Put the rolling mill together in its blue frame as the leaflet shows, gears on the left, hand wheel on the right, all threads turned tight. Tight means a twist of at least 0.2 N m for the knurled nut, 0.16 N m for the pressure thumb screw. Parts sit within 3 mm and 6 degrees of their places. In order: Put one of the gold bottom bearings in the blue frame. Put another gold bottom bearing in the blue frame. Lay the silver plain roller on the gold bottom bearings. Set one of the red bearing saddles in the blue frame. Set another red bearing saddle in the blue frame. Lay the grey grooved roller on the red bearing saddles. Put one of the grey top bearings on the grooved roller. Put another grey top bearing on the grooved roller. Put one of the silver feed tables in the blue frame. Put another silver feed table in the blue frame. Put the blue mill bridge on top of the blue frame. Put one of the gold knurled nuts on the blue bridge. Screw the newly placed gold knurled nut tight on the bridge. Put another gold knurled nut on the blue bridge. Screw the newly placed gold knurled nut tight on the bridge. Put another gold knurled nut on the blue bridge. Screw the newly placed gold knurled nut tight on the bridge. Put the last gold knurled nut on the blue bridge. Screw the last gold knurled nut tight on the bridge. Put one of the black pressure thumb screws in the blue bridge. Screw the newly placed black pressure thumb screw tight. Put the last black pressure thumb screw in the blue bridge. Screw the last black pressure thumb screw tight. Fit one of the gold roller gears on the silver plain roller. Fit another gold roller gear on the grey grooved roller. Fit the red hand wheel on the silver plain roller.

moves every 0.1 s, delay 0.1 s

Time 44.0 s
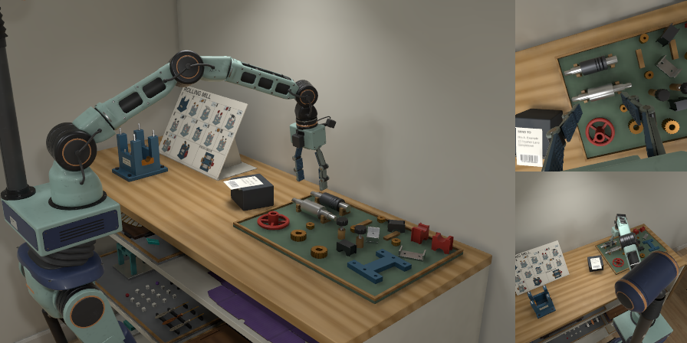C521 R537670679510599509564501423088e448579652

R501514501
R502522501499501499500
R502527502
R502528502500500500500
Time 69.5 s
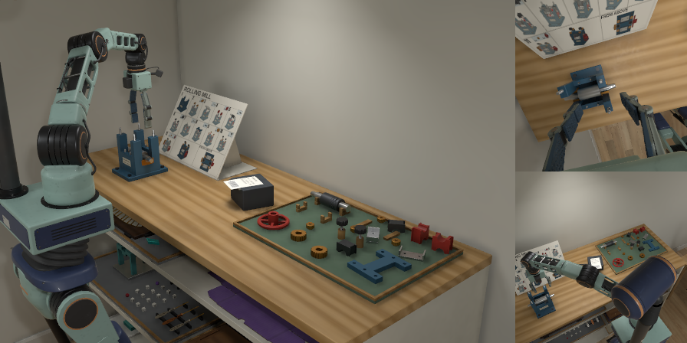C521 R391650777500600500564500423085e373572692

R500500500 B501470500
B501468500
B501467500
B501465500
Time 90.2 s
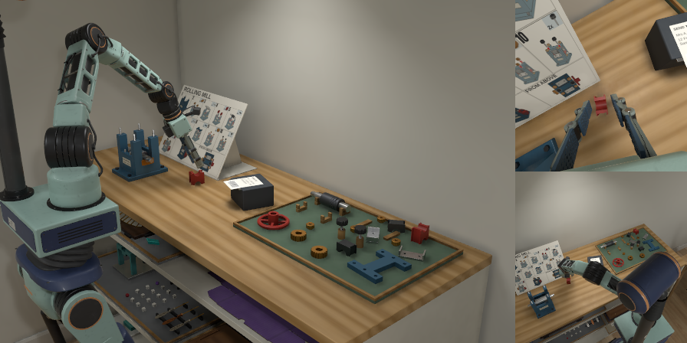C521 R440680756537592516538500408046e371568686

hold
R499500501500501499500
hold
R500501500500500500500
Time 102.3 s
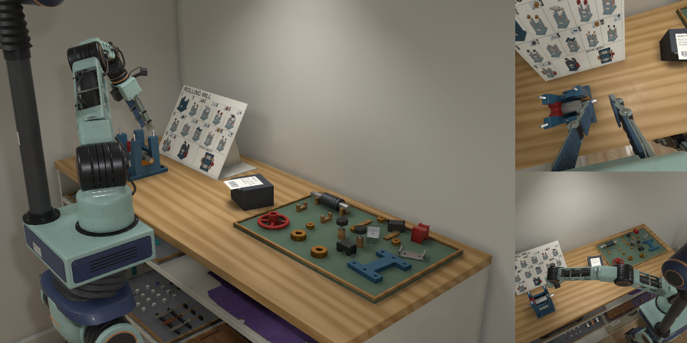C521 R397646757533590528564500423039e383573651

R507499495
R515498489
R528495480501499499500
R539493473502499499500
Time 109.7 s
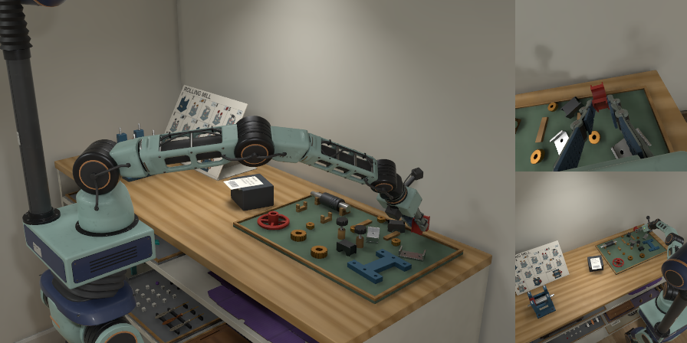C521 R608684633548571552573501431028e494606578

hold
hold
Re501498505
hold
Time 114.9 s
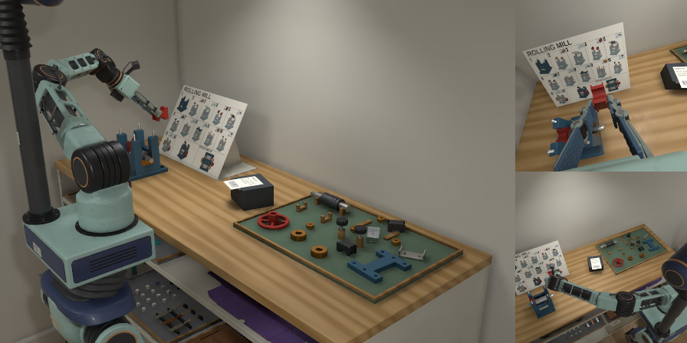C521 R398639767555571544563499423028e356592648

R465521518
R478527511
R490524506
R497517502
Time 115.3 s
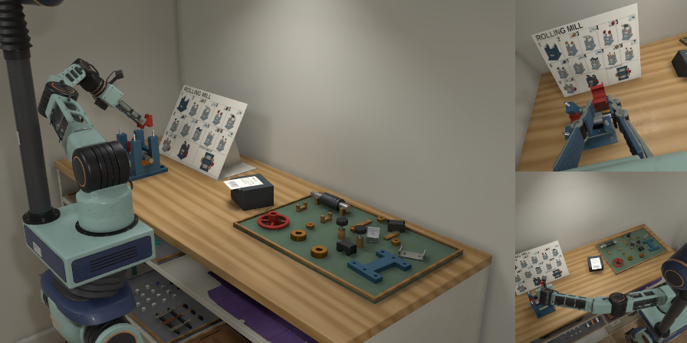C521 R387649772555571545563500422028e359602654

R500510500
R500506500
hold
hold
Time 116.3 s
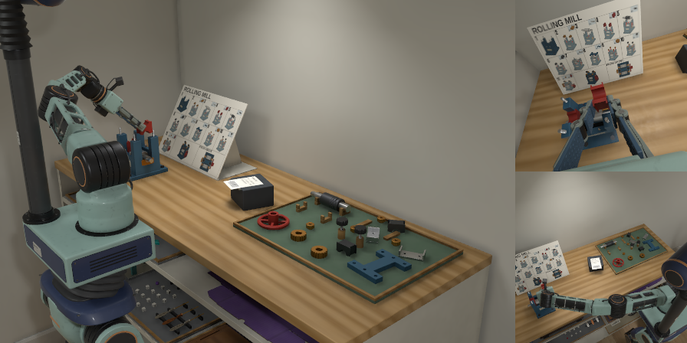C521 R387653772555571545563500423028e358604654

hold
R499503498
R498506496
R497508497501499500500
R499509498
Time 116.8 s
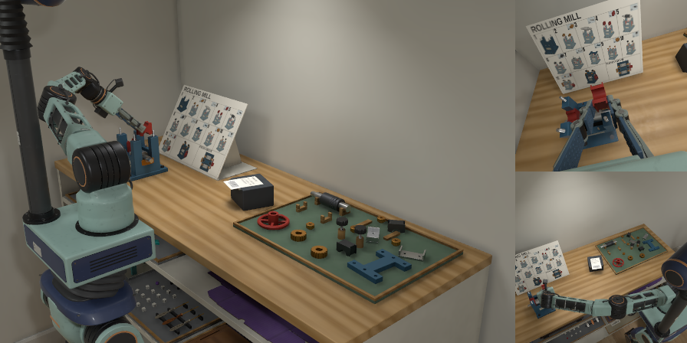C521 R386655772554571545564500423028e356604652

R501509499500500500500
R500510499e497509501
R500517500
R500527499
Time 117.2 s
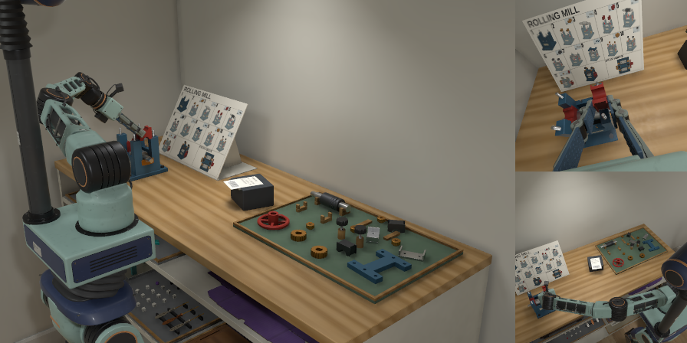C521 R386659771554571546564501423029e354607652

R500531500
R499529499
R500523499
R500517499
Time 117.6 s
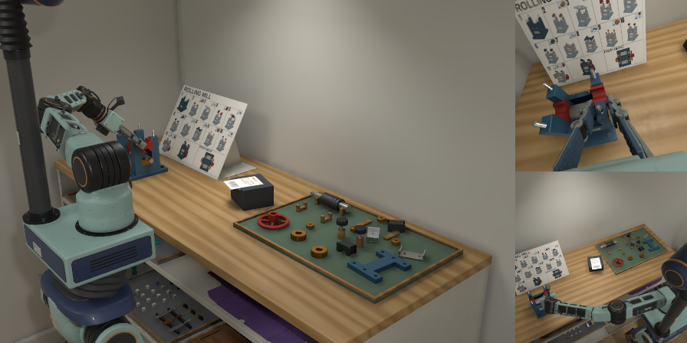C521 R386673771554571545564500423029e354613652

R499509500
R499506500
hold
hold
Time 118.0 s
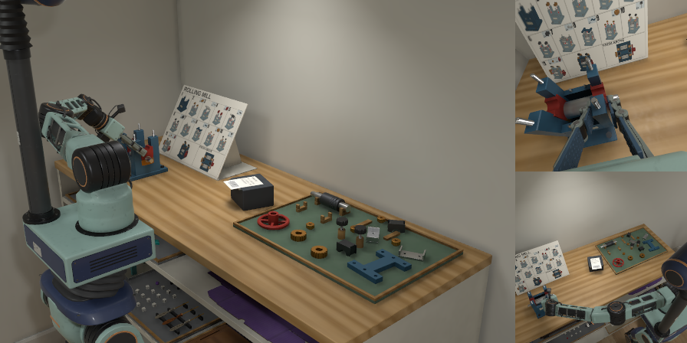C521 R386676771554571546564501423028e354615653

R500499500
hold
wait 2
R500500500500500500510
hold
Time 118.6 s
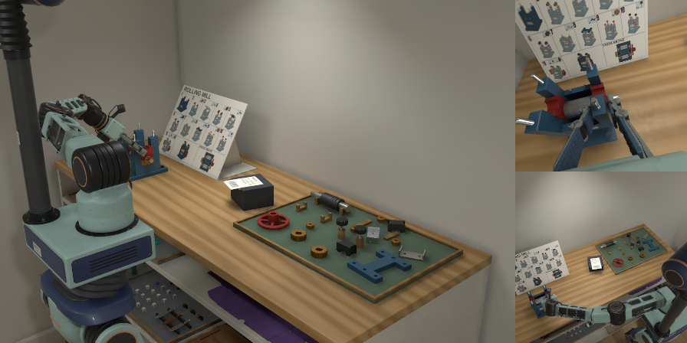C521 R386676771554571545564501423029e354615653

hold
hold
R499498499
R497493498
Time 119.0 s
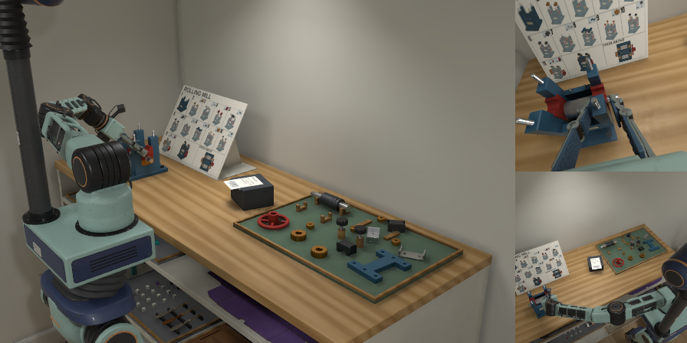C521 R386676771554571545564501423039e354615653

R491484493
R481473485500501500500
R475463477
R477457469
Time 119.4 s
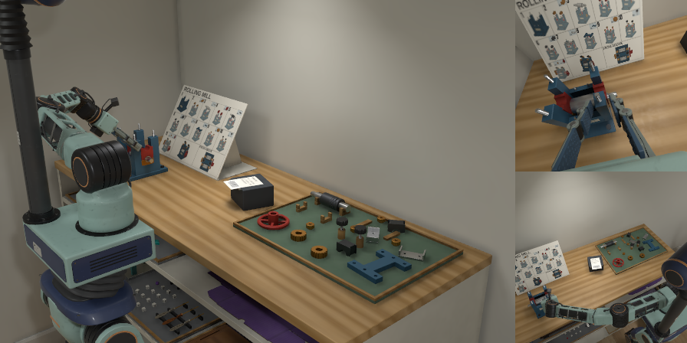C521 R379665765554571545564501423039e347607646

R493461465498500501505
R520475466497500503500
R545490470496501503506e498466482
R556500475496501503500e507471492
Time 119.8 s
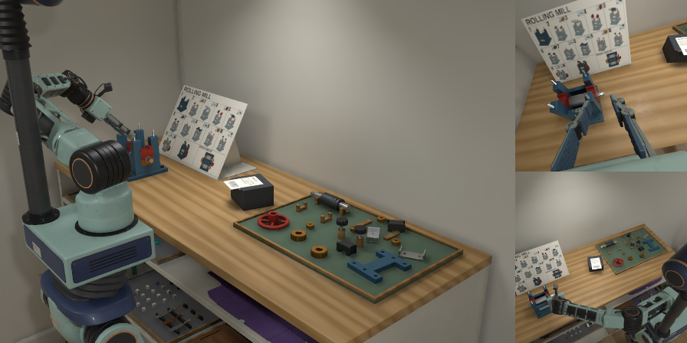C521 R386654751551574543564501423047e341590634

R557504478497501504504e514472498
R558506478496501504500
R559505478496501503503
R558505479497500503500
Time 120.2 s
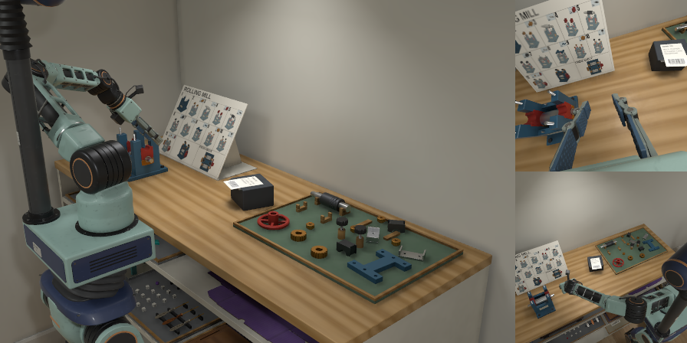C521 R411656741547579539563501423054e349577634

R557506479497500503504
R559506478496501504500
R557505479496501504503
R557505479497500504500
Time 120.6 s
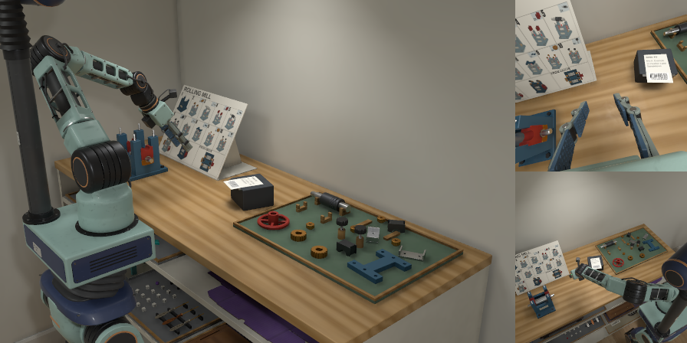C521 R437659732543583535563500423061e366566638

R557505478497500504504e542484508
R557505478497500503500e542488508
R557506479497500503503
R557506479497500504500
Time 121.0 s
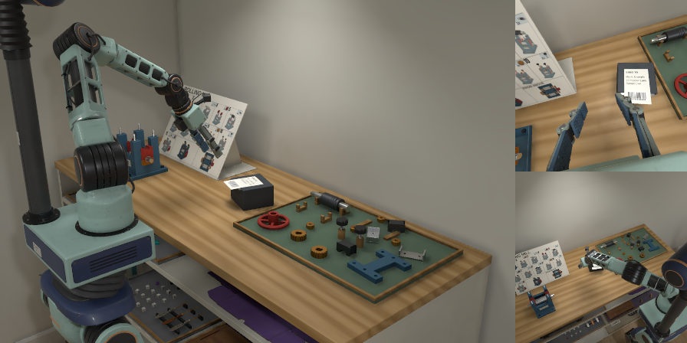C521 R462661723538587532564500423068e385559641

R557505479496501504504
R557505479497501504500
R556506479497500504503
R557505478497500504500e544506504
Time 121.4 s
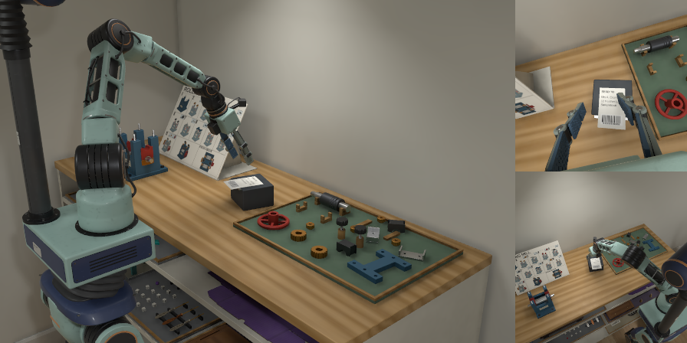C521 R488663714533590527563500422075e407559643

R557506478497500503504e543510505
R558506479497500503500e545513503
R558506479497500504503e546516502
R557505479498500504500e546519500
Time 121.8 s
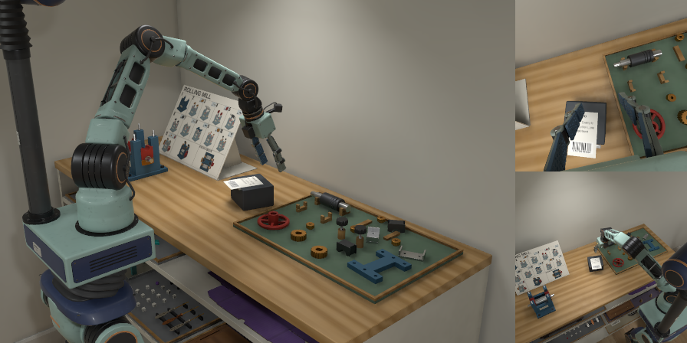C521 R513666704527594522563500423082e427565645

R557505479498500503504
R556506479498500503500
R552505481498500503500
R546504483498500502500
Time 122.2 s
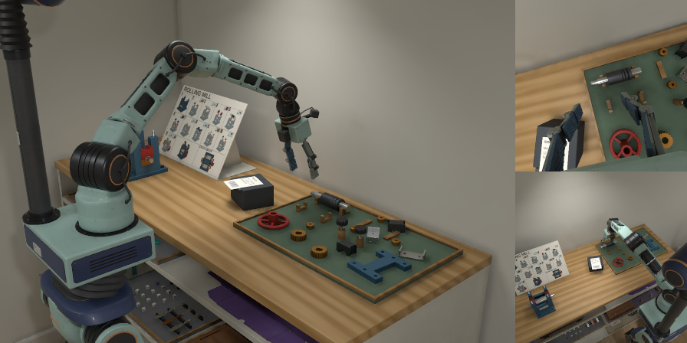C521 R535668696523595519563500423086e442573644

R535504487498500502503
R525503491
R517501494500500500500
R510500497
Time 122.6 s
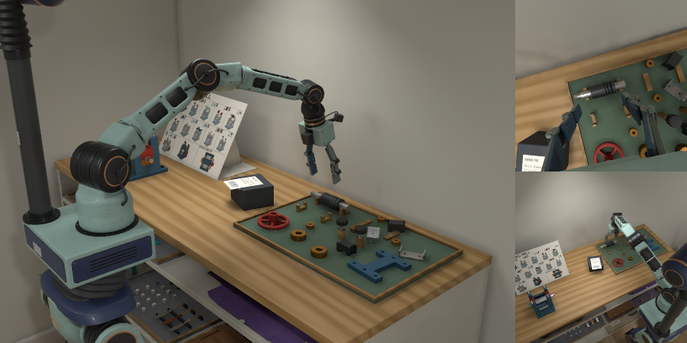C521 R550669691520597516563500423089e459585640

R505501498500500500500
hold
hold
R500499501
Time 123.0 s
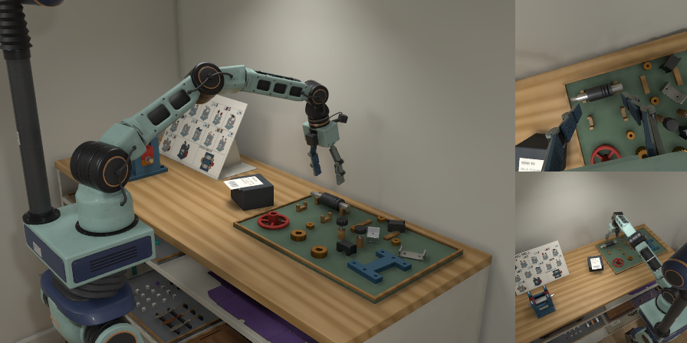C521 R551670690520597516563500423089e460586640

hold
hold
R501507501
R501514503
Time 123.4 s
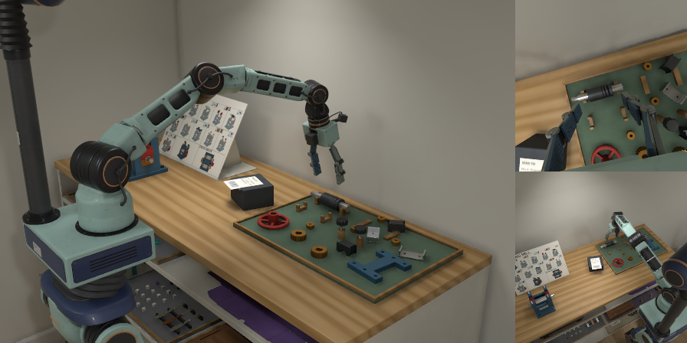C521 R551670690520597516563500423089e461587640

R503523505
R504528506
R505528505
R505525504
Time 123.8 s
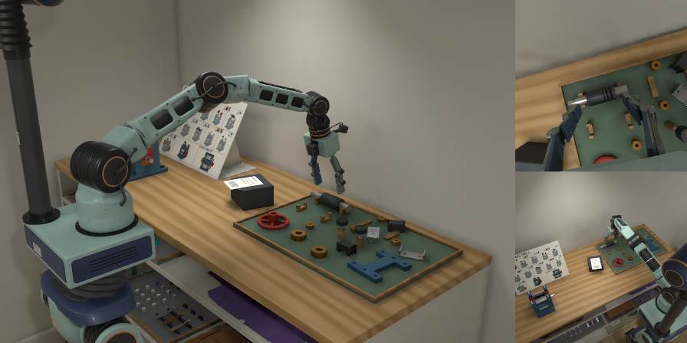C521 R553681693520597516563500423089e464595641

R503519503
R502513502501499500500
R501506502
hold
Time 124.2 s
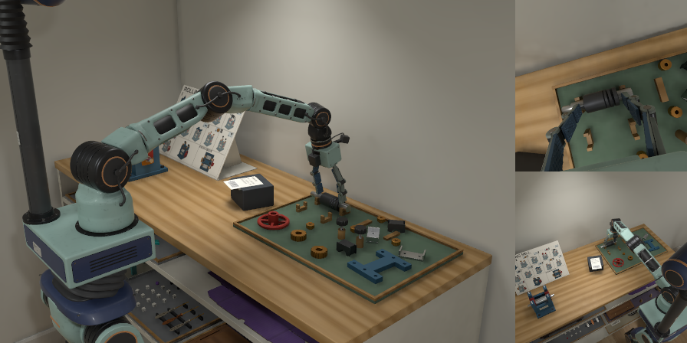C521 R554688694519597517564501423089e466599641

hold
R500499500500500500475
hold
hold
hold
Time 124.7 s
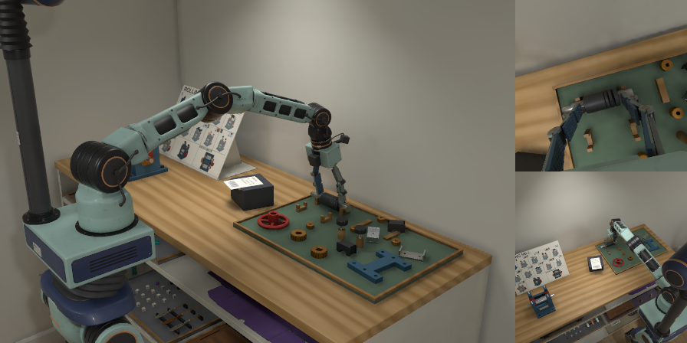C521 R554687694520597517564500423076e466599641

hold
hold
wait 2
R500493500
R501485500500501500500
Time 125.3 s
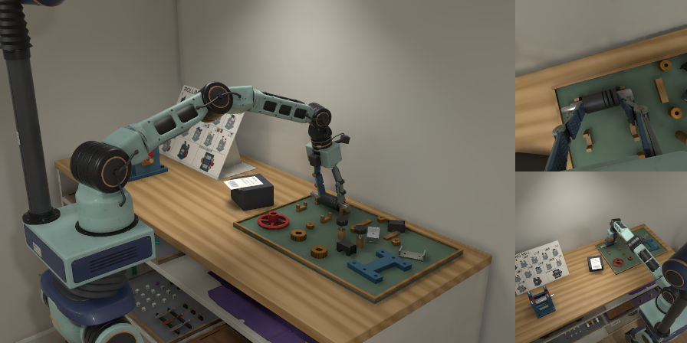C521 R554687693520597517564500423074e466599641

R501473500
R501465499
R501467499
R501477500e498494501
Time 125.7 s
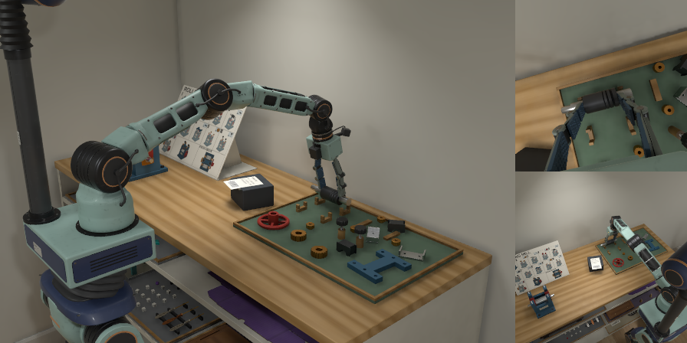C521 R554678693519597516563500423074e465595640

Re498498502
R499495500
R499496500
hold
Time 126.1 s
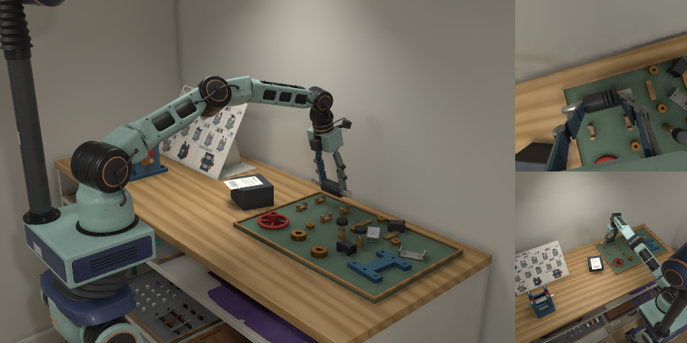C521 R555675693520597516563500423074e465595640

hold
hold
R500495499
hold
R499495499
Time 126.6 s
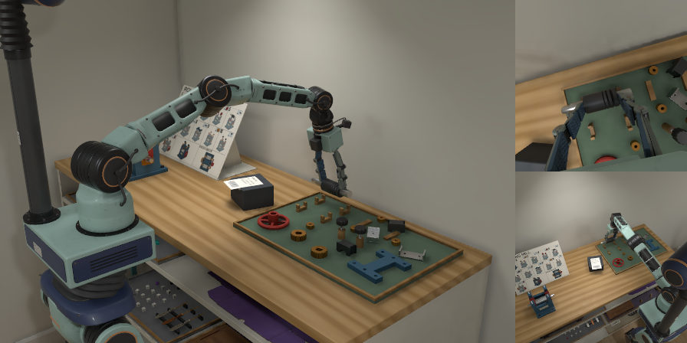C521 R555675693520597516563500423074e465595640

hold
hold
hold
B500501500
B500504500
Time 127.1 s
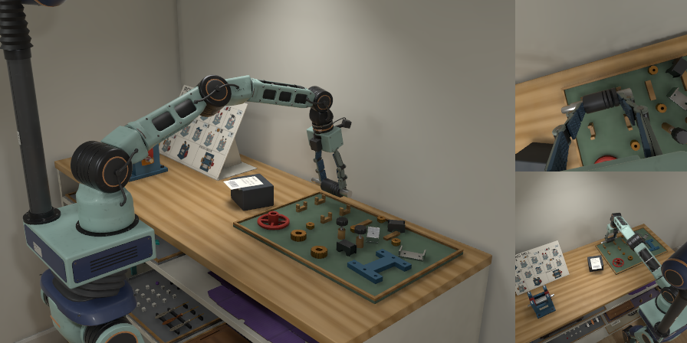C521 R555675693520597516563500423074e464595640

B500509500
B500514500
B500519500
B500523500
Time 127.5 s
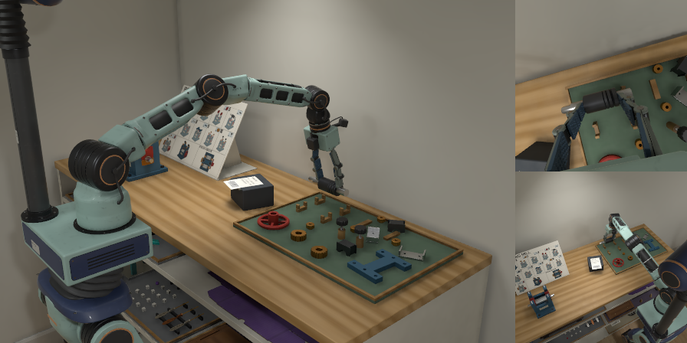C521 R551675698519597516563500423074e461595645

B500527500
B499529500
B499532500
B500534500
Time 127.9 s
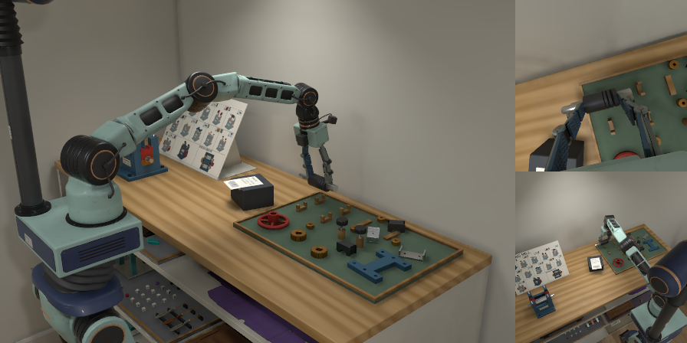C521 R543675708520597516563500423074e453595655

B500536500
B500537500
R499495499 B499537500
B499536500
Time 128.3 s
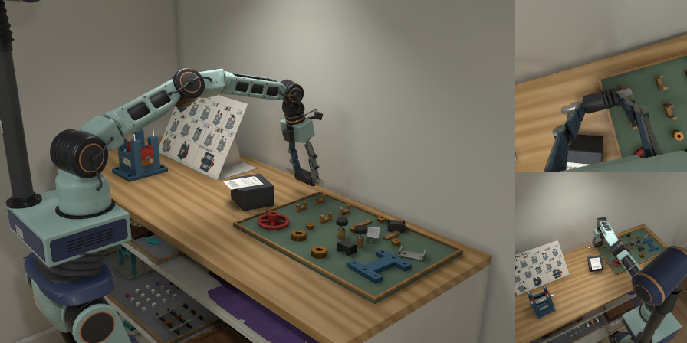C521 R532675720520597516563500423074e442595667

B500535500
B500533500
B500531500
B500528500
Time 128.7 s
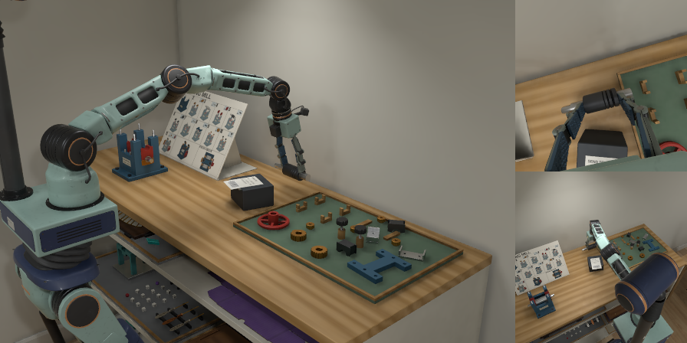C521 R523675732520597516563500423074e433595678

B500525500
B499521500
B499517500
B500512500
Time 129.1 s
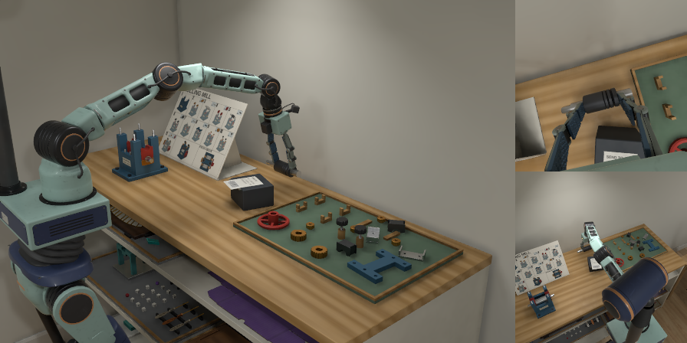C521 R517675739520597516563500423074e427595686

B500507500
hold
hold
hold
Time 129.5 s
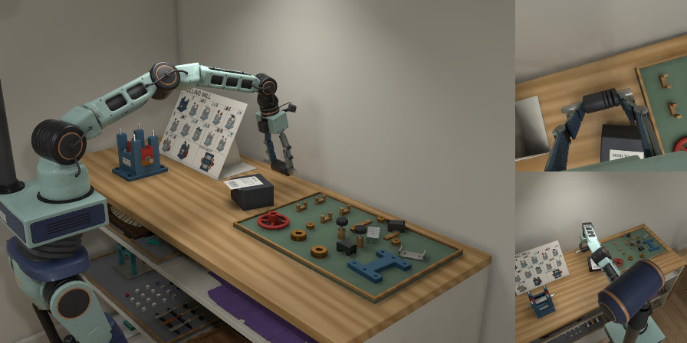C521 R516675740520597516563500423074e425595687

hold
hold
R498488499
R495480500
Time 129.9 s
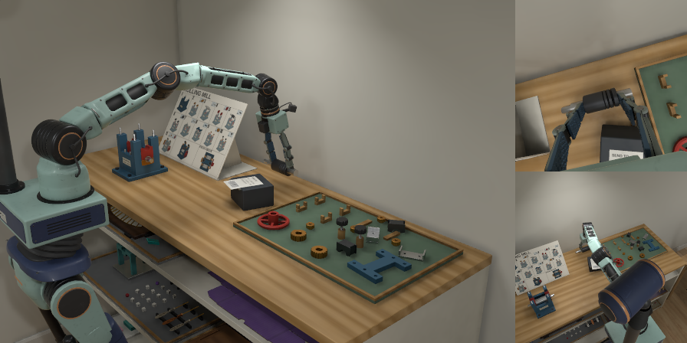C521 R516674740519597516563500423074e425594687

R480473502500500500500
R464471505499500501500
R451471507499500502500
R444473507498500502500
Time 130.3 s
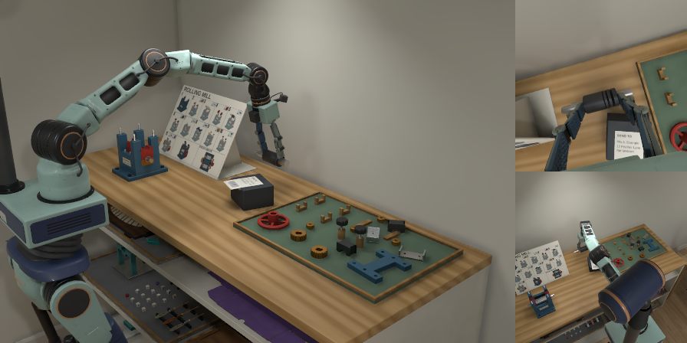C521 R502664742518597515563500423074e414580690

R442476506498500502500
R442476507498500502500
R443477507498500503500e460475501
R442477508498500503500
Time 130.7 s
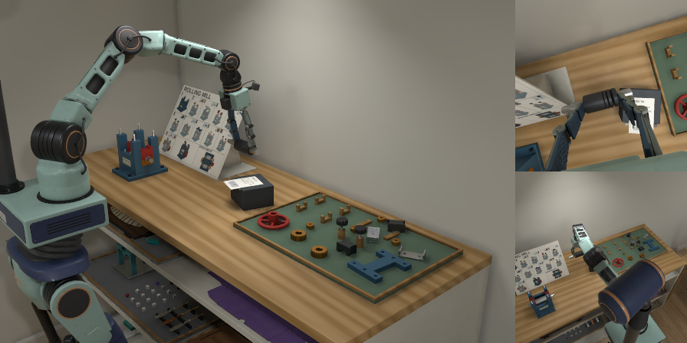C521 R477655745515598512563500423074e395566691

R443478510498500502500
R443478512498500502500
R442480514498500503500
R444481516499500503500
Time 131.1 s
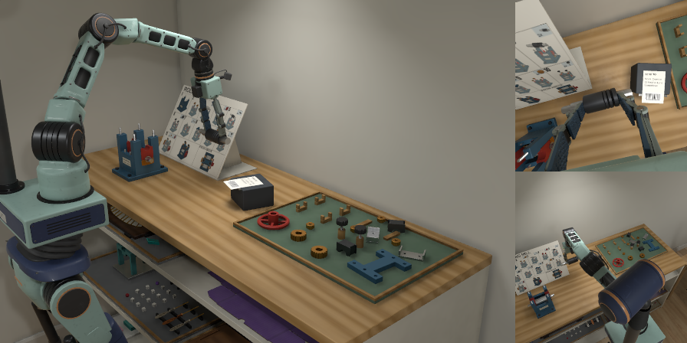C521 R455648750513599510563500422074e382559689

R444482518499499503500
R445483521498499503500
R444485524498500503500e477503505
R445487526498500502500
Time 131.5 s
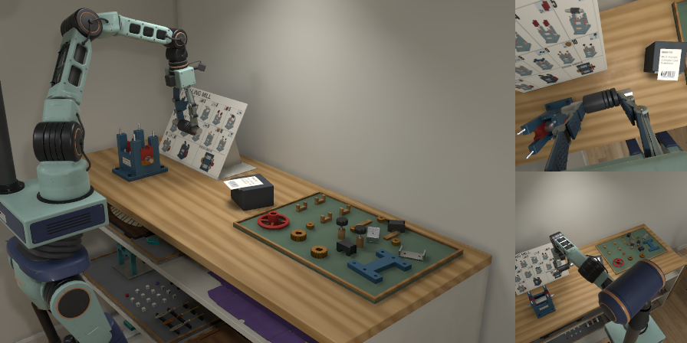C521 R428641760508600506563500423074e368557688

R446489528499500502500
R449489529499500503500
R449490531499500503500
R449491531499500503500
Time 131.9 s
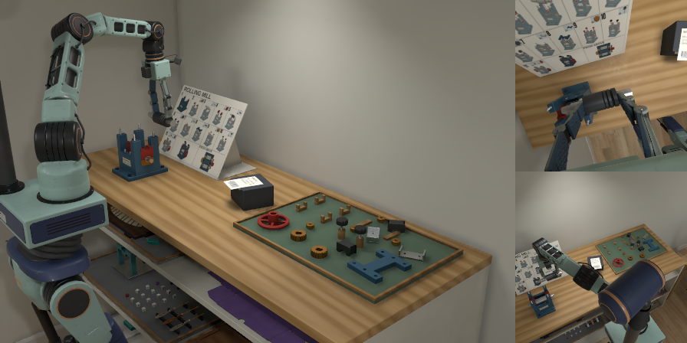C521 R408638771505600503563500423074e363560691

R449495530499499503500
R454500528499499502500
R466511521499500502500
R479520513
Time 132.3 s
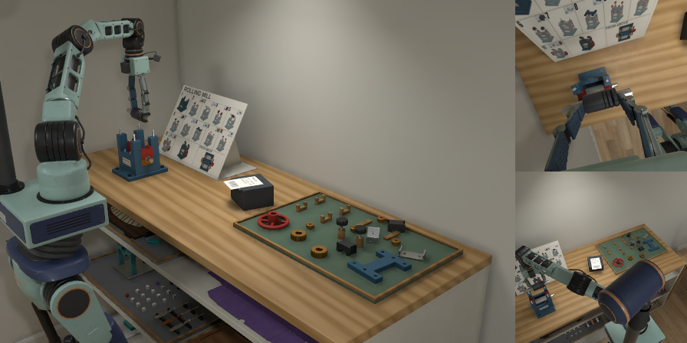C521 R385640785501600500564499423074e359572700

R491520505e493510506
R497513501e494505503
R500506499
R500502499
